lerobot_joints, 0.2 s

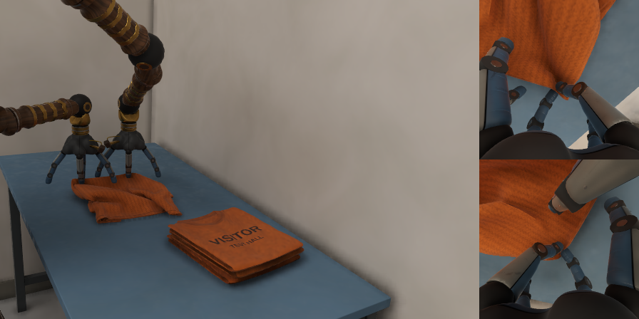R joints -9 61 -109 52 76 -59 14, 611 174 857, 0 0 -100, 55 83 0, 0, tips 0 -1 177, 116 0 177, 1 18 176, -116 0 177. L joints 51 -19 -40 108 -12 -93 43, 436 218 856, 0 0 -100, -56 -83 1, 1, tips 0 3 178, 116 0 177, -1 -18 176, -116 0 177. Torso joints 615. Base. Camera -393 -1308 1489, 71 64 -30, 68 -73 7
{"right_j1.pos": -9.4, "right_j2.pos": 61.3, "right_j3.pos": -109.2, "right_j4.pos": 52.2, "right_j5.pos": 76.2, "right_j6.pos": -58.6, "right_j7.pos": 14.2, "right_grip.pos": 0, "right_thumb_x.pos": 0.0, "right_thumb_y.pos": -1.2, "right_thumb_z.pos": 177.1, "right_index_x.pos": 115.8, "right_index_y.pos": 0.0, "right_index_z.pos": 177.0, "right_middle_x.pos": 0.5, "right_middle_y.pos": 18.0, "right_middle_z.pos": 175.8, "right_ring_x.pos": -115.6, "right_ring_y.pos": 0.0, "right_ring_z.pos": 177.1, "left_j1.pos": 51.4, "left_j2.pos": -19.3, "left_j3.pos": -40.5, "left_j4.pos": 107.9, "left_j5.pos": -12.2, "left_j6.pos": -92.9, "left_j7.pos": 42.9, "left_grip.pos": 1, "left_thumb_x.pos": 0.0, "left_thumb_y.pos": 3.2, "left_thumb_z.pos": 177.6, "left_index_x.pos": 116.1, "left_index_y.pos": 0.0, "left_index_z.pos": 177.0, "left_middle_x.pos": -1.0, "left_middle_y.pos": -17.8, "left_middle_z.pos": 176.4, "left_ring_x.pos": -115.5, "left_ring_y.pos": -0.1, "left_ring_z.pos": 177.3, "t1.pos": 614.8, "forward.pos": 0.0, "left.pos": 0.0, "turn_left.pos": 0.0}

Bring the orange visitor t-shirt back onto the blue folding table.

{"right_j1.pos": -9.5, "right_j2.pos": 61.3, "right_j3.pos": -109.2, "right_j4.pos": 52.2, "right_j5.pos": 76.0, "right_j6.pos": -58.5, "right_j7.pos": 14.4, "right_grip.pos": 0, "right_thumb_x.pos": 0.0, "right_thumb_y.pos": 25.0, "right_thumb_z.pos": 156.2, "right_index_x.pos": 115.6, "right_index_y.pos": 0.0, "right_index_z.pos": 177.1, "right_middle_x.pos": 0.3, "right_middle_y.pos": -17.7, "right_middle_z.pos": 150.1, "right_ring_x.pos": -116.3, "right_ring_y.pos": 0.0, "right_ring_z.pos": 177.3, "left_j1.pos": 51.4, "left_j2.pos": -19.3, "left_j3.pos": -40.3, "left_j4.pos": 107.8, "left_j5.pos": -12.2, "left_j6.pos": -92.8, "left_j7.pos": 42.8, "left_grip.pos": 0, "left_thumb_x.pos": 0.0, "left_thumb_y.pos": -24.3, "left_thumb_z.pos": 156.3, "left_index_x.pos": 115.7, "left_index_y.pos": 0.0, "left_index_z.pos": 177.1, "left_middle_x.pos": -0.3, "left_middle_y.pos": 18.5, "left_middle_z.pos": 149.8, "left_ring_x.pos": -116.0, "left_ring_y.pos": -0.1, "left_ring_z.pos": 176.9, "t1.pos": 614.8, "forward.pos": 0.0, "left.pos": 0.1, "turn_left.pos": 0.0}
